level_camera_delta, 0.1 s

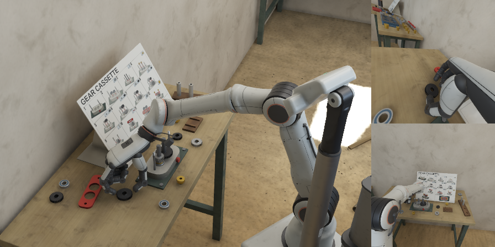R -207 1225 1202, -4 96 -27, -94 -13 -31, 33, tips 22 29 161, 22 104 162, 9 62 105, -14 57 94, -30 56 84. Base. Camera 1246, 0 62 79, 100 1 0

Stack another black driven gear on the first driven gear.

R500504499500501500501t500500500i499501500m500500500r500500499l500500500 B500500500
